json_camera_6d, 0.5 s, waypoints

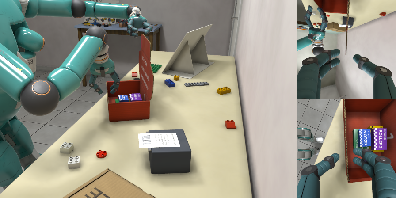R -164 -37 1057, 3 71 70, 98 -16 12, 30, tips 0 -25 146, 12 22 147, -12 22 147. L -33 -292 1181, 16 61 -77, 98 -5 17, 29, tips 0 24 146, 12 -22 147, -12 -22 147. Base. Camera 498, 1 -92 -40
{"right": {"position": [-0.164, -0.037, 1.057], "rotation": [-0.198, -0.686, 0.700, 0.980, -0.160, 0.121], "gripper": 0.030, "thumb": [0.000, -0.025, 0.146], "index": [0.012, 0.022, 0.147], "middle": [-0.012, 0.022, 0.147]}, "left": {"position": [-0.033, -0.292, 1.181], "rotation": [-0.065, 0.789, 0.610, 0.985, -0.049, 0.168], "gripper": 0.029, "thumb": [0.000, 0.024, 0.146], "index": [0.012, -0.022, 0.147], "middle": [-0.012, -0.022, 0.147]}, "base": [0.000, 0.000, 0.000]}

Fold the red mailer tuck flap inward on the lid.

{"right": {"position": [-0.161, -0.007, 1.088], "rotation": [-0.235, -0.677, 0.698, 0.966, -0.244, 0.088], "gripper": 0.010, "thumb": [0.000, -0.014, 0.146], "index": [0.012, 0.012, 0.147], "middle": [-0.012, 0.011, 0.147]}, "left": {"position": [-0.027, -0.262, 1.144], "rotation": [-0.051, 0.792, 0.609, 0.983, -0.067, 0.170], "gripper": 0.009, "thumb": [0.000, 0.013, 0.146], "index": [0.012, -0.011, 0.147], "middle": [-0.012, -0.012, 0.147]}, "base": [0.001, 0.000, 0.000]}
